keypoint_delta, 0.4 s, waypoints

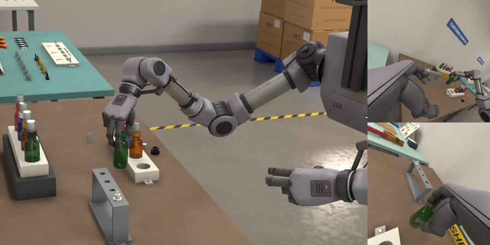R -146 652 1573, -2 100 -7, -43 -7 -90, 34, tips 15 22 124, 23 71 125, 5 70 125, -12 42 56, -28 40 51. L 259 535 1156, -25 34 91, 96 0 27, 63, tips 15 -8 124, 24 -85 125, 5 -85 125, -11 -41 66, -27 -38 59. Base. Camera 787, 2 35 94, 100 -5 0

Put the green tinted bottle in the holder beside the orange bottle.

R565509571489500459490494494t501514497i499493498m500492497r500501499l500501500 L500500501505501501496501498t500499500i500500500m500500500r500500499l500500499 B500500500
